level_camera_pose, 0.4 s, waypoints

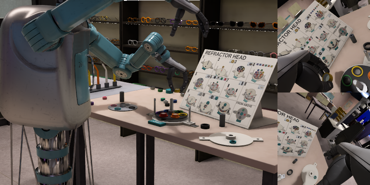R 182 110 1560, 0 100 0, 99 0 -10, 96, tips 15 -12 123, 21 106 124, 4 106 125. L 163 356 1761, 0 100 1, -97 0 -24, 20, tips 15 -28 124, 24 -63 125, 7 -63 125. Base. Camera 1340, 0 21 98, 100 0 0
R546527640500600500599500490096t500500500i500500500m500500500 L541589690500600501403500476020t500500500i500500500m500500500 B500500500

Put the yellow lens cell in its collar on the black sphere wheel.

R546528640 L545593674500600500402500483005t501490497i499504499m500505498
